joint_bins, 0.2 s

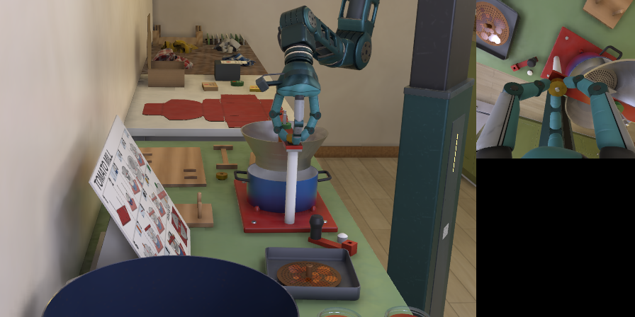R joints -85 10 106 23 -82 147, 70 402 975, 0 0 -100, 53 -85 0, 22, tips 0 -18 151, 20 12 152, -14 8 150. Torso joints 820. Base. Camera -556 1666 1356, 50 -82 -30, -85 -53 2

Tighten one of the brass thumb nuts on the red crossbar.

120 123 135 95 140 176 65 128 128 128 128 127 127 128 128 128 128 128 128 128
